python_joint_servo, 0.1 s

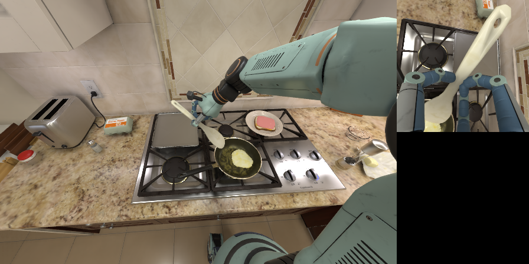R joints -17 8 107 39 49 10, 438 264 249, 12 56 -82, 96 -27 -4, 10, tips 0 -23 133, 5 6 132, -5 6 133. Torso joints 307. Base. Head 5 50. Camera 47 217 635, 64 6 -77, 9 -100 0
arm.servo_j([-0.302, 0.134, 1.859, 0.674, 0.860, 0.180])
arm.gripper.move(0.010)
arm.move_thumb(0.000, -0.023, 0.133)
arm.move_index(0.005, 0.006, 0.132)
arm.move_middle(-0.005, 0.006, 0.133)
torso.move(0.307)
base.move(0.000, 0.000, 0.000)
head.move(0.086, 0.874)

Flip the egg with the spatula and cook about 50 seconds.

arm.servo_j([-0.303, 0.134, 1.858, 0.673, 0.860, 0.182])
arm.gripper.move(0.009)
arm.move_thumb(0.000, -0.003, 0.120)
arm.move_index(-0.016, -0.009, 0.110)
arm.move_middle(0.015, -0.009, 0.110)
head.move(0.083, 0.873)
